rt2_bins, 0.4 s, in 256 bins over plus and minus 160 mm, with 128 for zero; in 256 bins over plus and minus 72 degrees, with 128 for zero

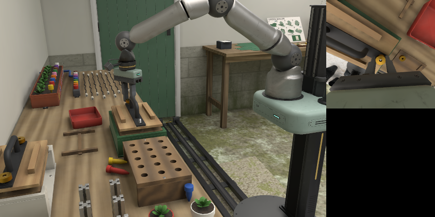R 682 -73 121, 0 0 -100, 58 -81 0, 27. Camera 849 1090 486, -24 -91 -33, -96 26 -3

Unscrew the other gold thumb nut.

0 128 128 128 128 128 219 203
